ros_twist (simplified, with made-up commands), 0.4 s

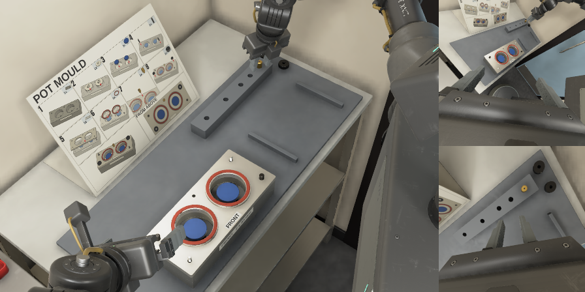R 422 -691 953, 17 -15 -97, -71 -70 -1, 32. L 458 36 1234, -4 -75 -66, -92 -24 32, 110. Base. Camera 223 426 2001, 17 -61 -78, -97 -26 -1

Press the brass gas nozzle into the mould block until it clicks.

right_twist: {linear: {x: 0.014, y: -0.149, z: -0.024}, angular: {x: 0.04, y: 0.04, z: -0.34}}
right_gripper: {position: 0.032}
left_twist: {linear: {x: 0.000, y: 0.000, z: 0.000}, angular: {x: 0.00, y: 0.00, z: 0.00}}
left_gripper: {position: 0.110}
cmd_vel: {linear: {x: 0.000, y: 0.000}, angular: {z: 0.000}}
